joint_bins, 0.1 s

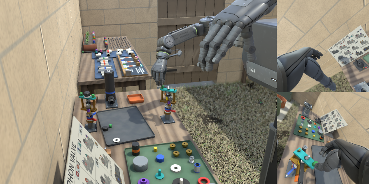R joints 96 99 -107 118 107 -50 -39, 385 -367 1058, 0 1 -100, 66 75 0, 27, tips 14 17 105, 20 56 105, 5 57 105, -9 34 55, -18 33 49. L joints 152 53 -130 84 108 -73 24, 542 339 1390, 0 0 -100, -100 0 0, 81, tips 13 10 103, 18 -89 104, 3 -90 105, -11 -90 102, -24 -88 86. Torso joints 836. Base. Camera 814 705 1522, -25 -88 -40, -96 29 -3

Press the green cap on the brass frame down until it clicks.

126 129 126 128 128 131 125 72 128 128 128 128 128 128 128 128 128 128 128 128 128 128 128 128 128 128 128 128 128 128 255 128 128 128 128 128 128 128 128 128 128 128 128 128 128 128 128 128 128 128
